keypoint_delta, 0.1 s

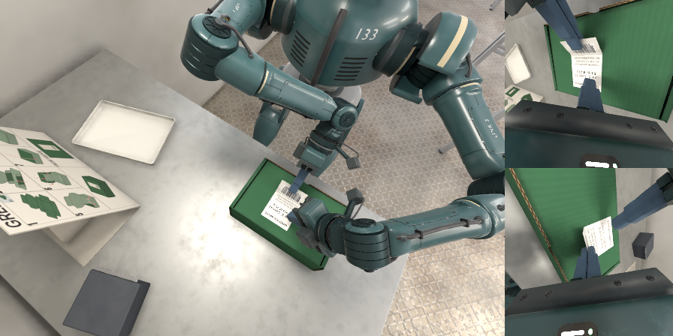R 144 559 216, -35 76 -55, -41 -65 -64, 0. L 132 544 136, -32 86 40, 55 52 -65, 0. Base. Camera 670, 6 90 43, 100 -6 0

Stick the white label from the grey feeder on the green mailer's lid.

R500500500499499498503505504 L481509512502503496497498502
